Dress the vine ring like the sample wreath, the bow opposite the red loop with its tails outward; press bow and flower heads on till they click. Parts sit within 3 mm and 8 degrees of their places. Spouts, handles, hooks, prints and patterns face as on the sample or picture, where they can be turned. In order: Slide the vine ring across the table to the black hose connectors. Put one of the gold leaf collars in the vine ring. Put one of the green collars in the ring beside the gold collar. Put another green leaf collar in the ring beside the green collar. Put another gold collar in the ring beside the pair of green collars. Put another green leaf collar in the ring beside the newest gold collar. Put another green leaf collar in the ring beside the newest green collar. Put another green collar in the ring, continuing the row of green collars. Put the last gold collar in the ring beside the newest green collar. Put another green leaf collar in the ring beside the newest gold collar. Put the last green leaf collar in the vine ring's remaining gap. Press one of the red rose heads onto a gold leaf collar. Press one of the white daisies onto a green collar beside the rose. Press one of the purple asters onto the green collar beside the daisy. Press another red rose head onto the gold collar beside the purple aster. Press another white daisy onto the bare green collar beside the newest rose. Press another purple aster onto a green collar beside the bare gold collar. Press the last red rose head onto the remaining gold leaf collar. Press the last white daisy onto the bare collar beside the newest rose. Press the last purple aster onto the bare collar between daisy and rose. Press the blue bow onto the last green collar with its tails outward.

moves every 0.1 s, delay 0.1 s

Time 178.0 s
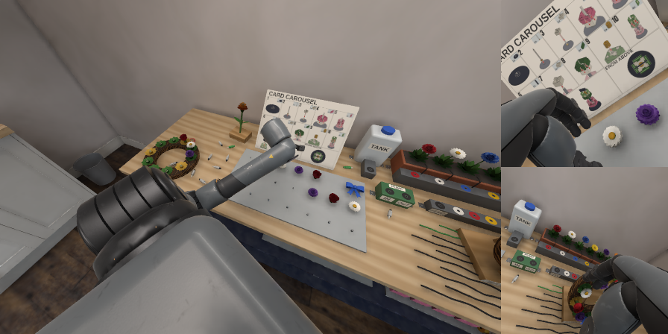C549 R638558258499600499570501571096t517487622i529606623m506607625r482607621e610557164 L533630374498600500469499405045t517484623i526422625m506423625r487460566e454615306 E545550

L552501490500499500500
L552503490500499500500
L551505491501499500500
L550511491501499500500
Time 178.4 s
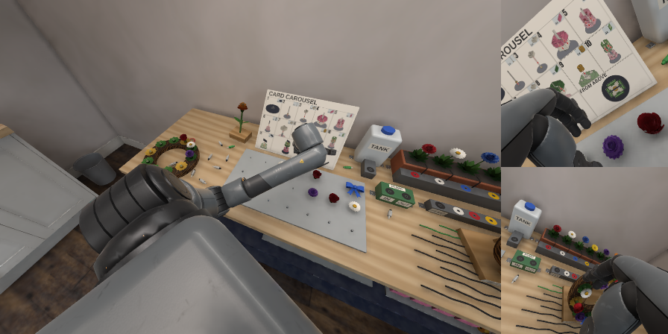C549 R638558258499600499570501571096t517487622i529606623m506607625r482607621e610557164 L559631370498600500471500404045t517484623i526422625m506423625r487460566e476613310 E545550

L546517492500499499500
L536522493500499499500
L524525496
L512523498
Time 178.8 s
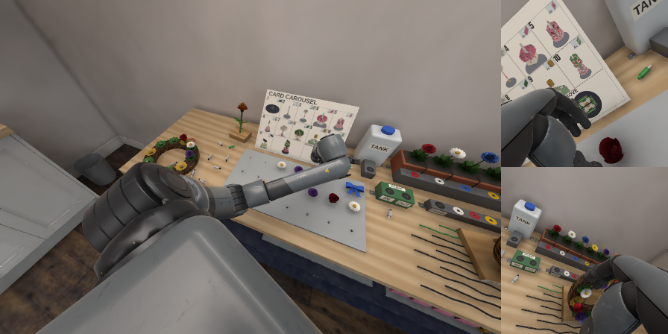C549 R638558258499600499570501571096t517487622i529606623m506607625r482607621e610557164 L575640367498600501472500404045t517484623i526422625m506423625r487460566e487611309 E545550

L504517499
L500508500
L499503500
hold
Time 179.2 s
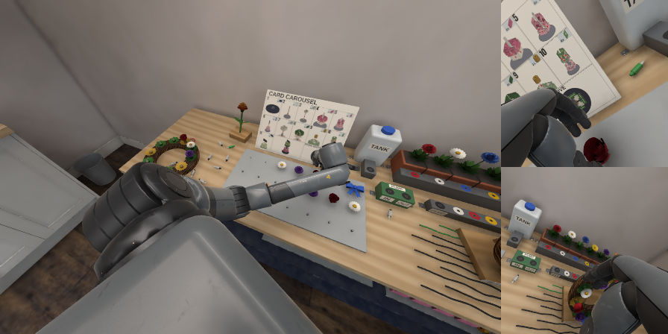C549 R638558258499600499570501571096t517487622i529606623m506607625r482607621e611557164 L576644367499600501472500404045t517484623i526422625m506423625r487460566e488611308 E545550

hold
L500506500
L500512501e497500502
L500515500
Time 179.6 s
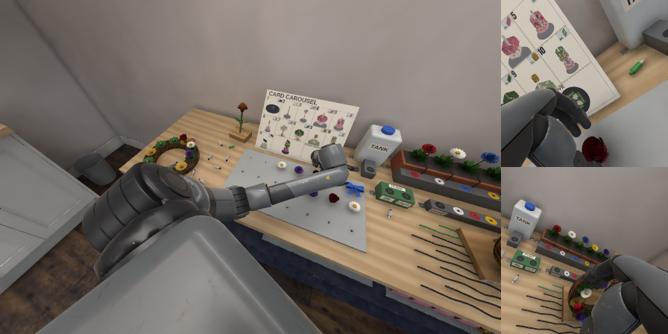C549 R638558258499600499570501571096t517487622i529606623m506607625r482607621e610557164 L576646367499600501472500404045t517484623i526422625m506423625r487460566e487611308 E545550

L499513500
L499508500
L500502500
hold
